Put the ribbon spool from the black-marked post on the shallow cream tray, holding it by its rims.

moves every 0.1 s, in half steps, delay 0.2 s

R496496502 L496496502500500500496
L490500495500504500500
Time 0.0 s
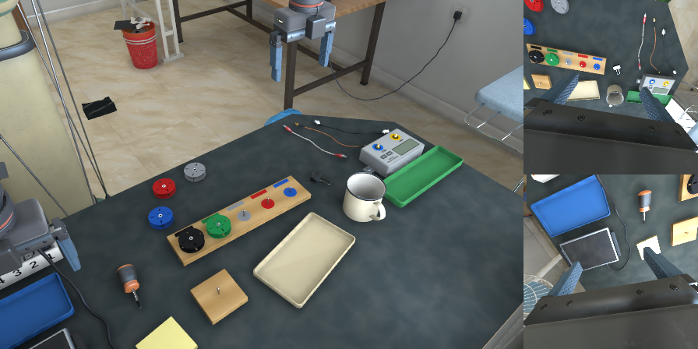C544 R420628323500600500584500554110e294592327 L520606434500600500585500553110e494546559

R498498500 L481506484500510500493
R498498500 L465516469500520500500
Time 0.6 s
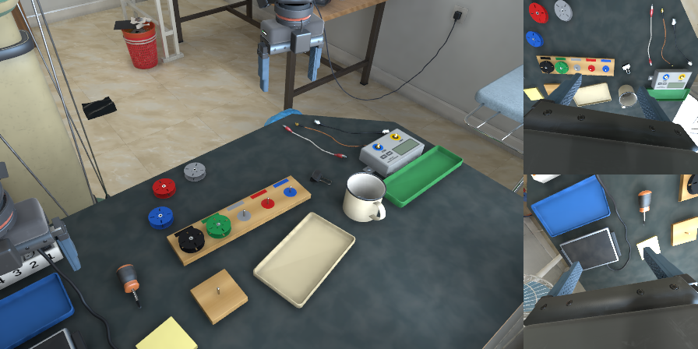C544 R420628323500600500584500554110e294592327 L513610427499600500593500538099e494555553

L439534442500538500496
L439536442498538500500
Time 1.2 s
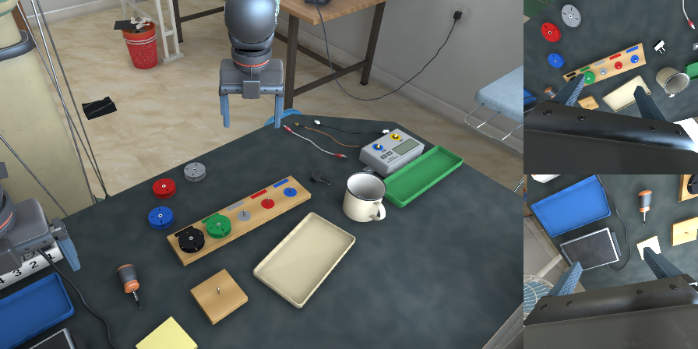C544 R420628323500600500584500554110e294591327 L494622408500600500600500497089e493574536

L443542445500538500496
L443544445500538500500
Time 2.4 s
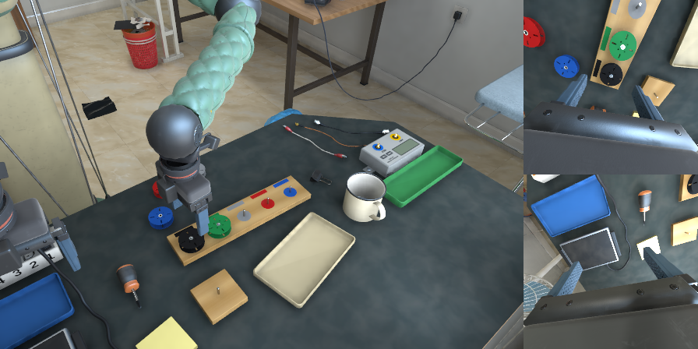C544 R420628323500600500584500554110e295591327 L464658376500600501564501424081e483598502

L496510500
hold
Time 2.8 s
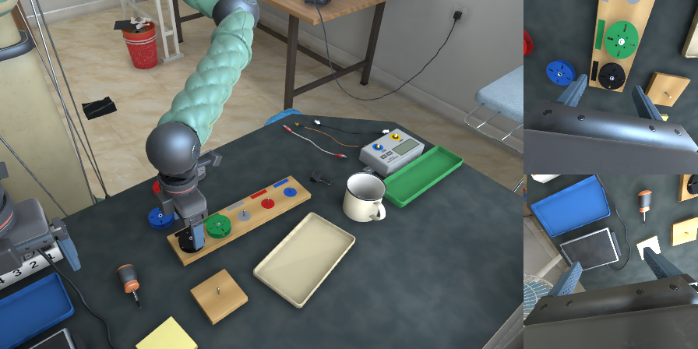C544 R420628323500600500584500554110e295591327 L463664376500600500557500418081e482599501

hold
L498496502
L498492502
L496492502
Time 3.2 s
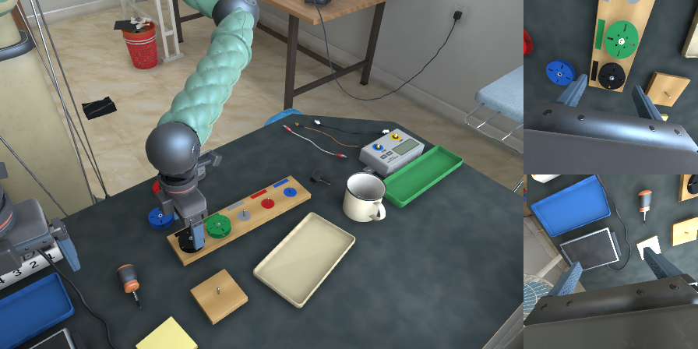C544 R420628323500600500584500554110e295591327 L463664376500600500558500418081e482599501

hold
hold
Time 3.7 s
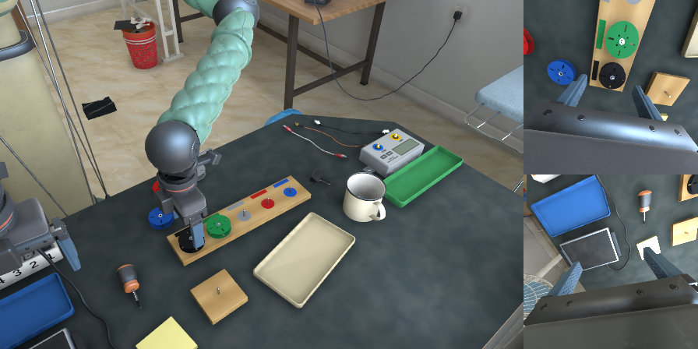C544 R420628323500600500584500554110e295591327 L463663376500600500558500418081e482599501

L500526500
L500536500
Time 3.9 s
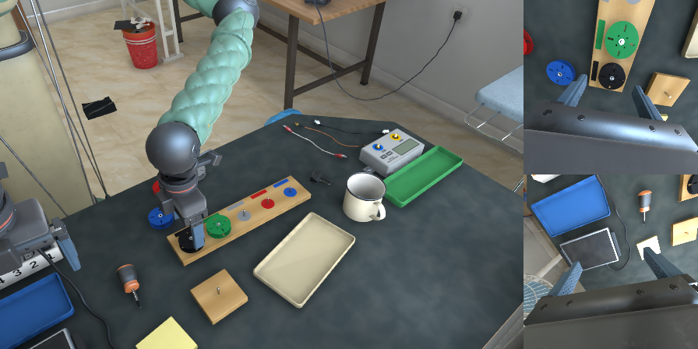C544 R420628323500600500584500554110e295591327 L464665376500600500558500418075e482600501

L500536500
L500524502
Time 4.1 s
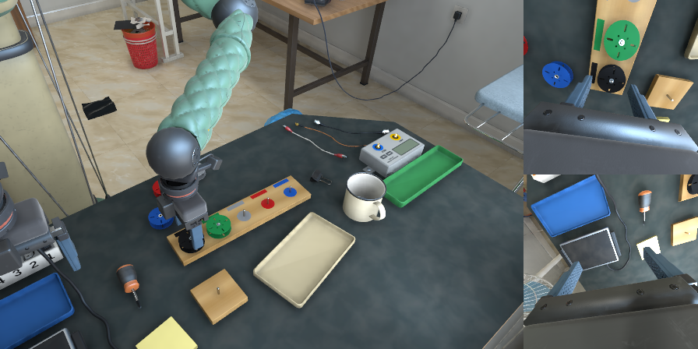C544 R420628323500600500584500554110e295591327 L464668376500600500558500418065e482600501

L498516502
L496510500
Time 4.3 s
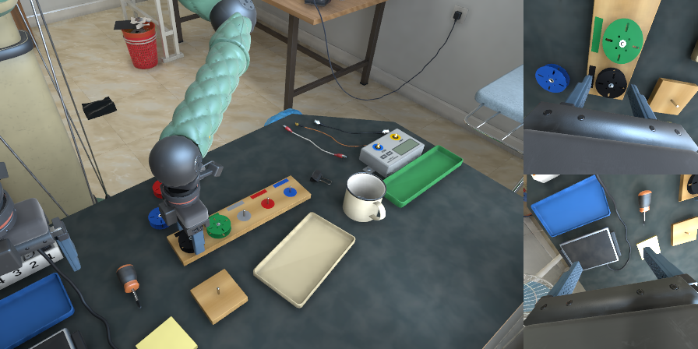C544 R420628323500600500584500554110e295591327 L464672375500600500558500418065e481601500

L496504500
hold
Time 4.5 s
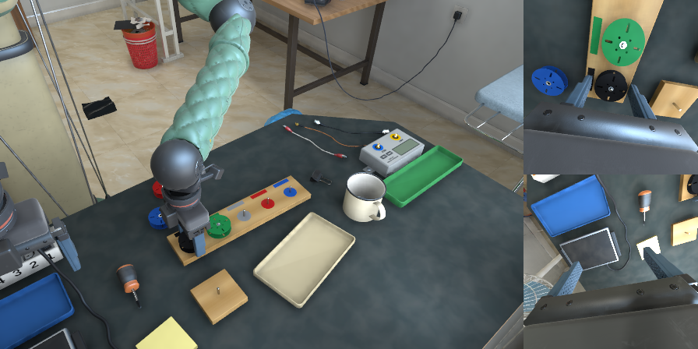C544 R420628323500600500584500554110e295591327 L464674375500600500558500418065e480602500

L498498502500500500487
hold
hold
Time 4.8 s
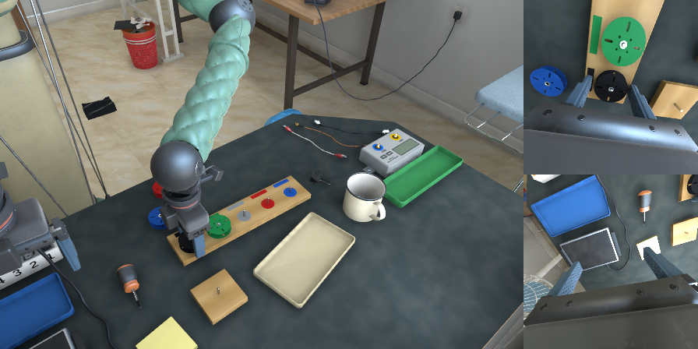C544 R420628323500600500584500554110e295591327 L464674375500600500558500418065e480602500

hold
L498498502500500500497
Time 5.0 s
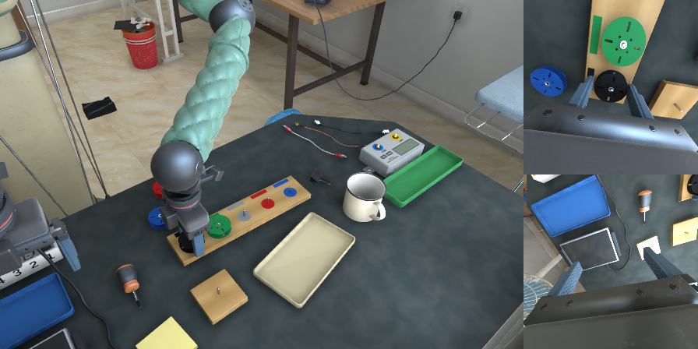C544 R420628323500600500584500554110e295591327 L464674376500600500558500418054e480602500

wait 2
L498488500
L498476500
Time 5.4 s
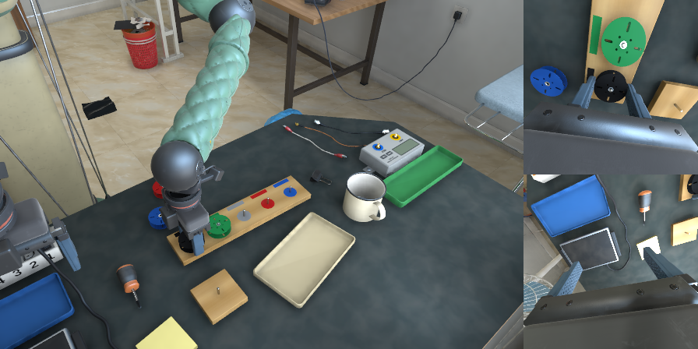C544 R420628323500600500584500554110e295591327 L464674376500600500558500418053e480602500

L498456500
L502446500
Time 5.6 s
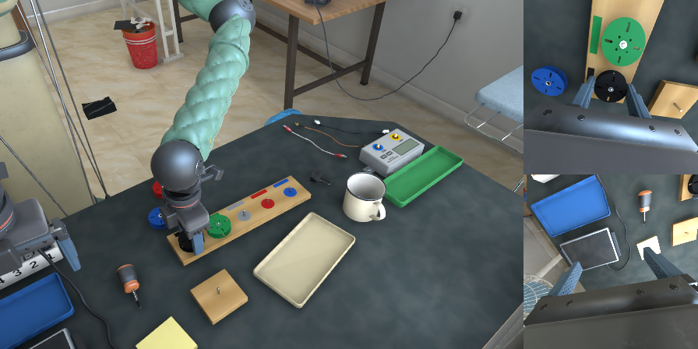C544 R420628323500600500584500554110e295591327 L464673376500600500558500418053e480602500

L524444498
L553452495
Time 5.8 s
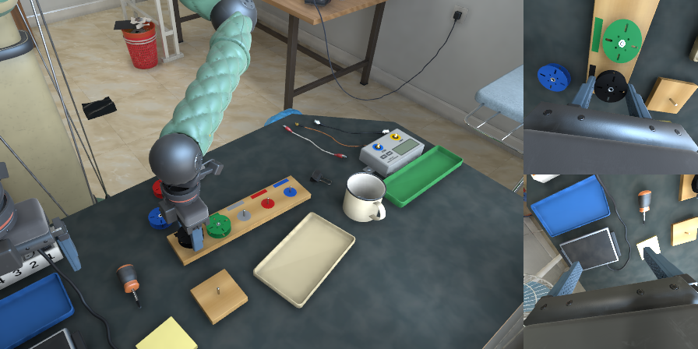C544 R420628323500600500584500554110e295591327 L464668376500600500558500418053e481601501

L579468491
L597482490
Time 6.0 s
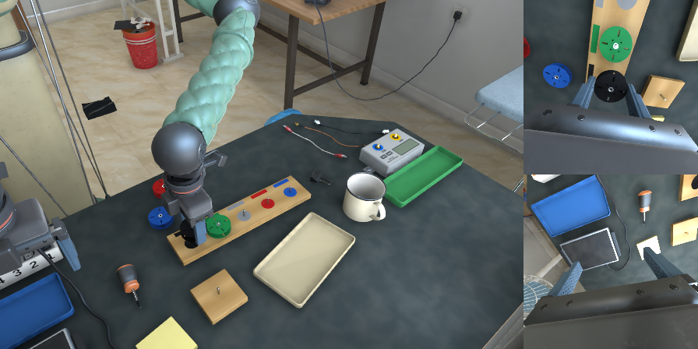C544 R420628323500600500584500554110e295591327 L468663375500600500558500418053e483599501

L605492489
L607496489
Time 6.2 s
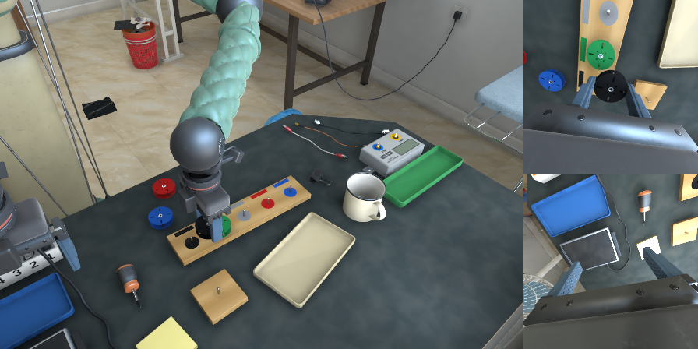C544 R420628323500600500584500554110e295591327 L477660374500600500558500418053e485596500

L603498489500500498500
L605502491
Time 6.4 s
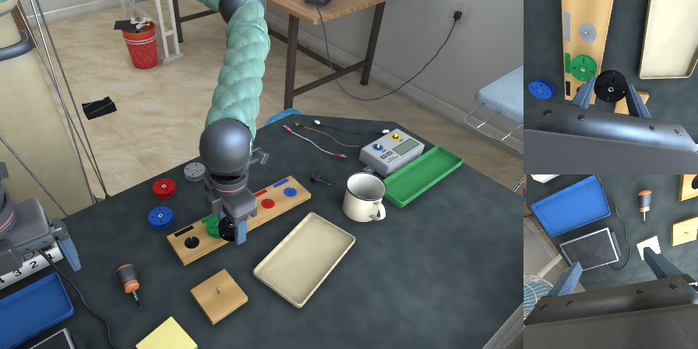C544 R420628323500600500584500554110e295591327 L489660373500600500558500418053e486593500

L603508491
L601516491
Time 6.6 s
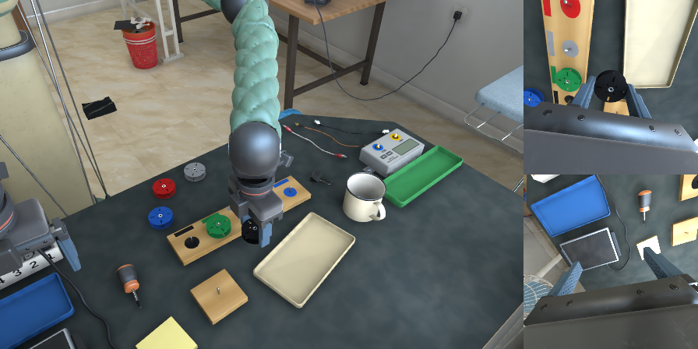C544 R420628323500600500584500554110e295591327 L500661371500600501558501418053e488592498

L587528492
L569538492
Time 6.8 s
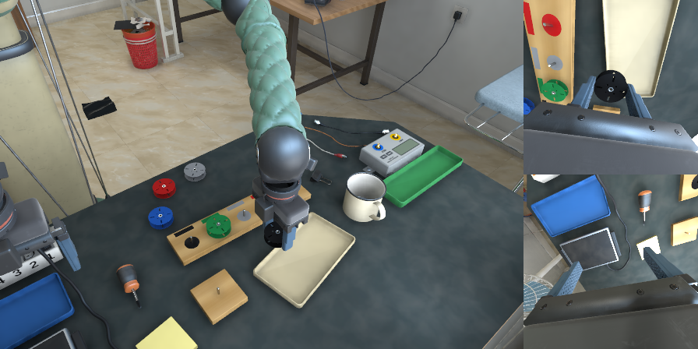C544 R420628323500600500584500554110e294591327 L511662370500600501558501418053e488590495

L539538495
L516528499
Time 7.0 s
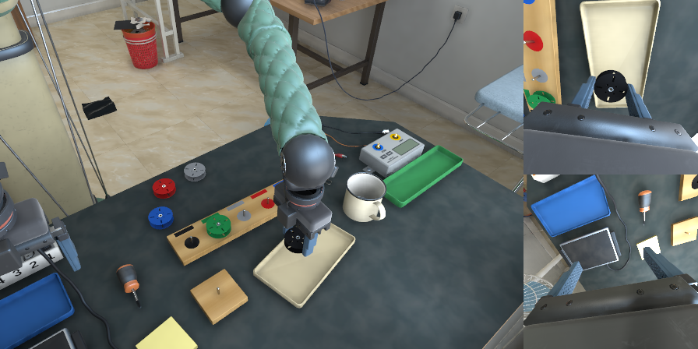C544 R420628323500600500584500554110e294591327 L521666369500600501558501418053e488590492

L500514500
hold
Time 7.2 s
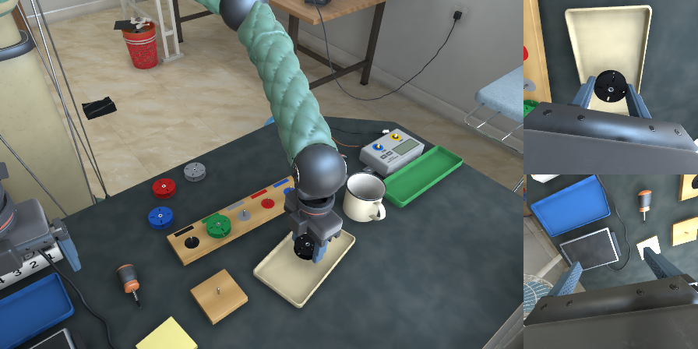C544 R420628323500600500584500554110e294591327 L525670369500600501558501418053e488590489

hold
hold
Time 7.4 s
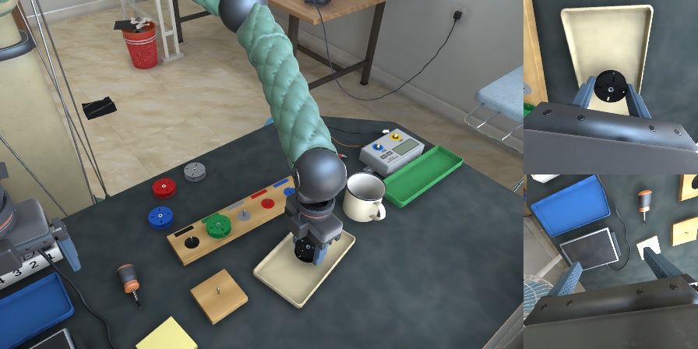C544 R420628323500600500584500554110e294591327 L525672369500600500558500418053e487591488

hold
hold
L498502502
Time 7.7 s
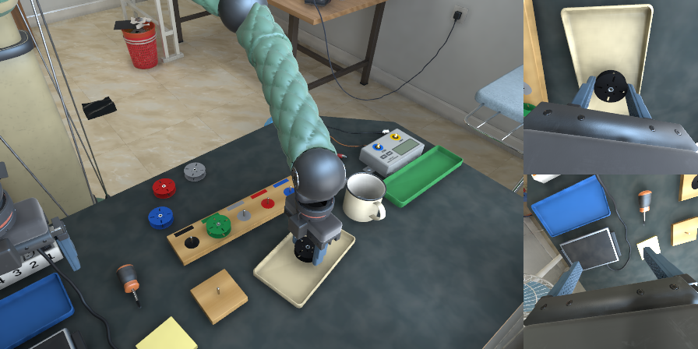C544 R420628323500600500584500554110e294591327 L524672369500600500558500418053e487591488

L498508502
L496516502
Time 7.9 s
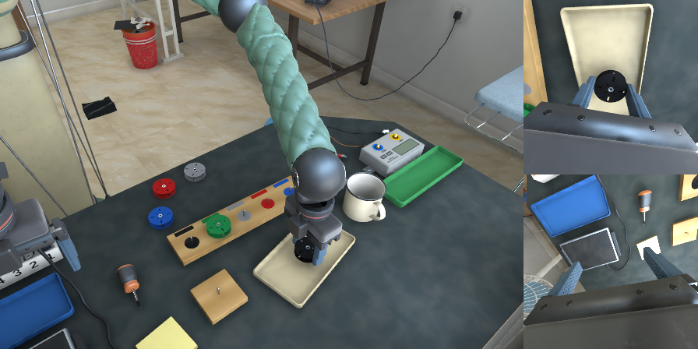C544 R420628323500600500584500554110e294591327 L525672369500600500558500418053e487591488

L496518500
L498514502
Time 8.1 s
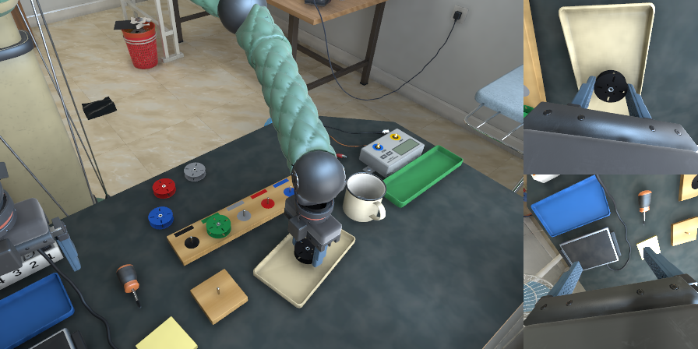C544 R420628323500600500584500554110e294591327 L524673369500600500558500418053e487592488

L498508502
hold
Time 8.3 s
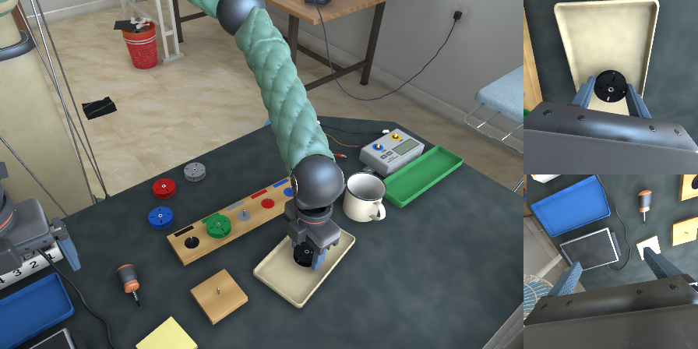C544 R420628323500600500584500554110e294591327 L524676369500600500558500418053e486593487

hold
L498496502
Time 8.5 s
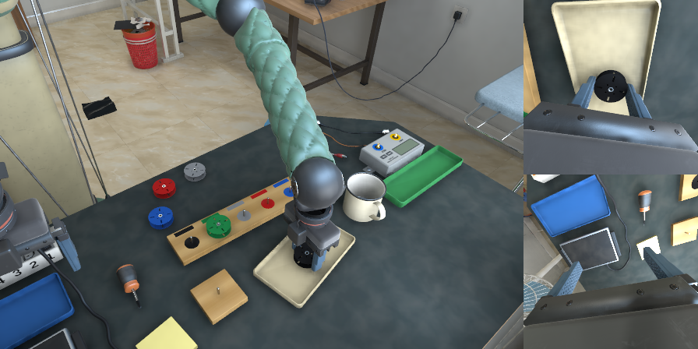C544 R420628323500600500584500554110e294591327 L524677369500600500558500418053e486593487

hold
L498496502500500500508
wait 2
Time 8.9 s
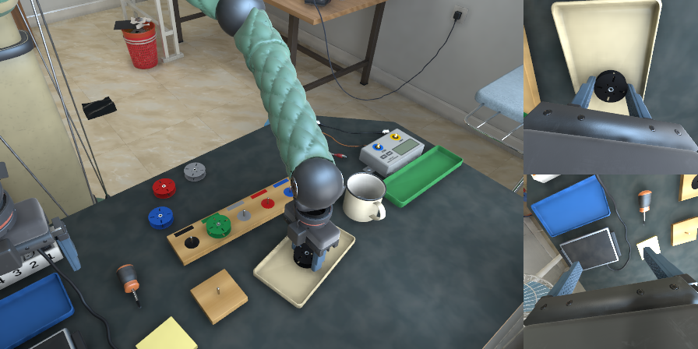C544 R420628323500600500584500554110e294591327 L524677369500600500558500418053e486593487

hold
L498494500
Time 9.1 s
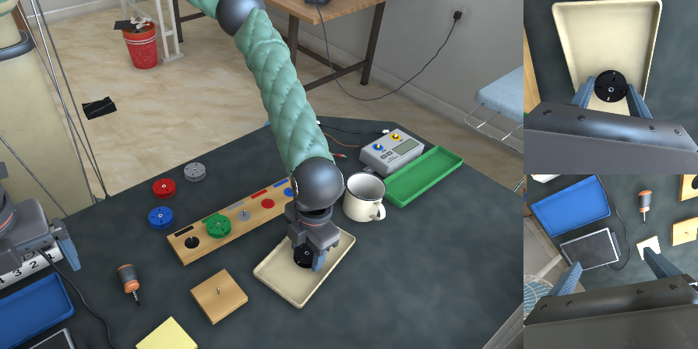C544 R420628323500600500584500554110e294591327 L524677369500600500558500418061e486593487

L498484500
L498468500500500500519
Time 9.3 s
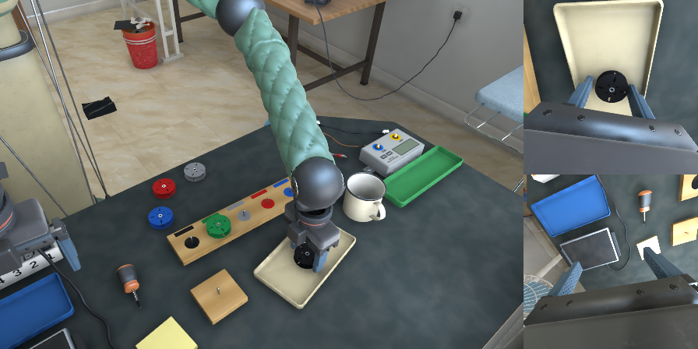C544 R420628323500600500584500554110e294591327 L524677369500600500558500418061e486593487

L498442502
L498420502
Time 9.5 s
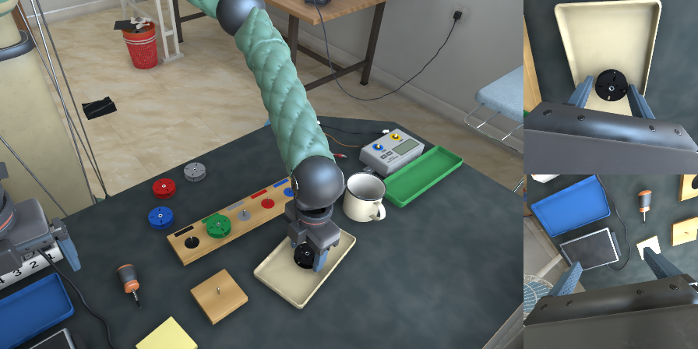C544 R420628323500600500584500554110e294591327 L524675369500600500558500418072e486593487

L498408500
L496412500
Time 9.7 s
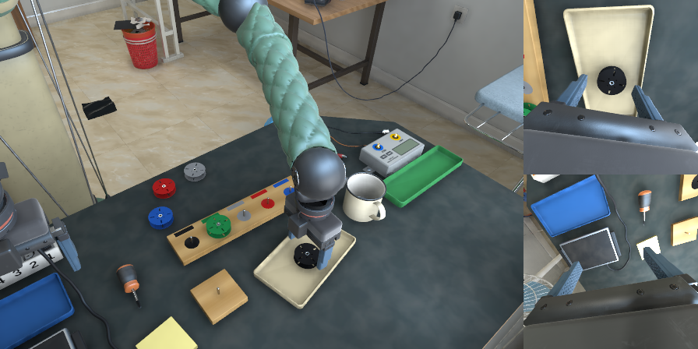C544 R420628323500600500584500554110e294591327 L524669369500600500558500418080e487591489

L496430500
L496458500
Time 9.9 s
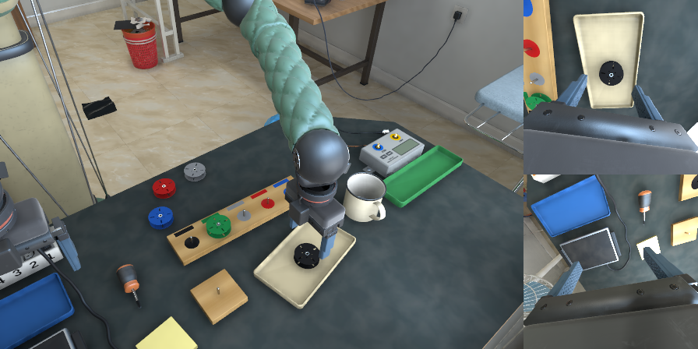C544 R420628323500600500584500554110e294591327 L524659369501600500558500418080e489588490

L498478500
hold
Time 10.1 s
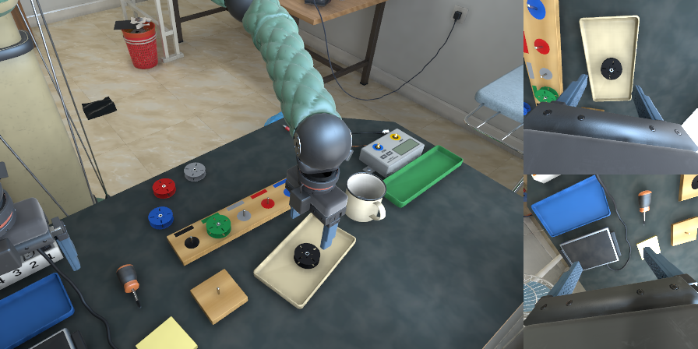C544 R420628323500600500584500554110e294591327 L524653369500600500557500418080e491586491

hold
hold
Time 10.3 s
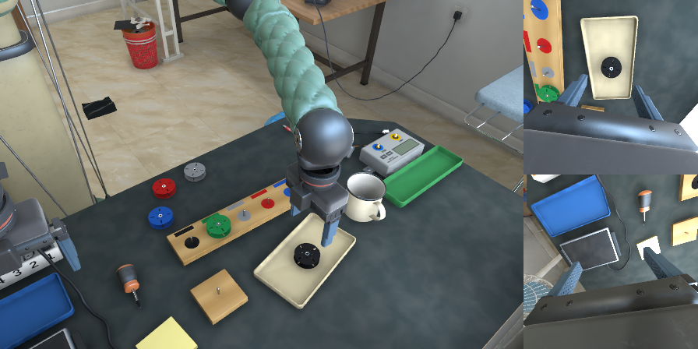C544 R420628323500600500584500554110e294591327 L524652369500600500558500418080e491585491

hold
hold
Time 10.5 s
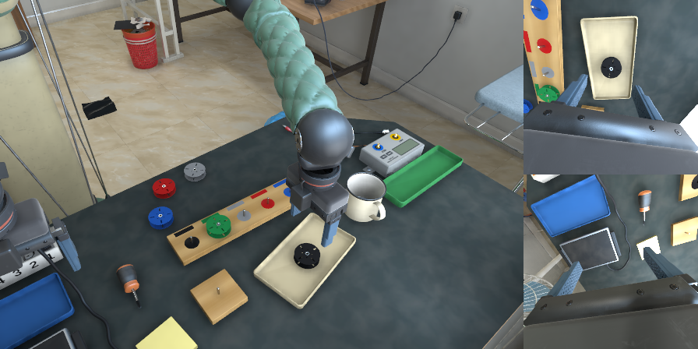C544 R420628323500600500584500554110e294591327 L524652369500600500558500418080e491585491

hold
hold
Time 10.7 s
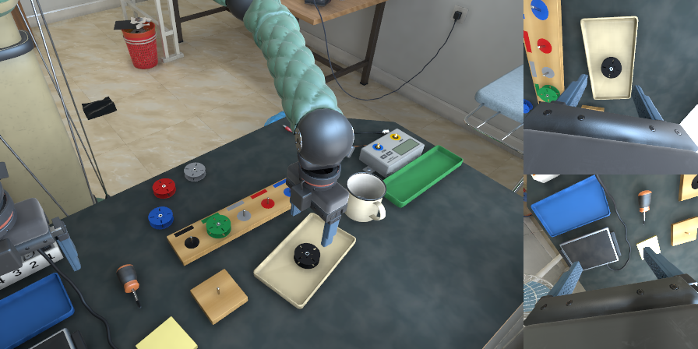C544 R420628323500600500584500554110e294591327 L524652369500600500558500418080e491585491

hold
hold
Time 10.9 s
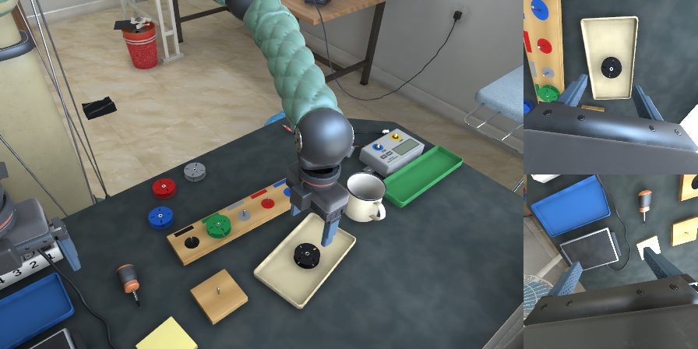C544 R420628323500600500584500554110e294591327 L524652369500600500558500418080e491585491

hold
hold
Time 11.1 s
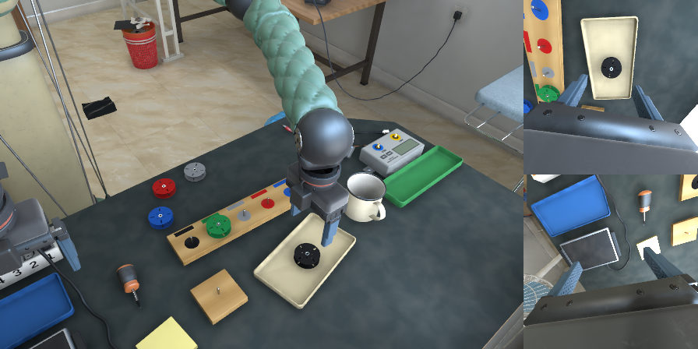C544 R420628323500600500584500554110e294591327 L524652369500600500558500418080e491585491

done
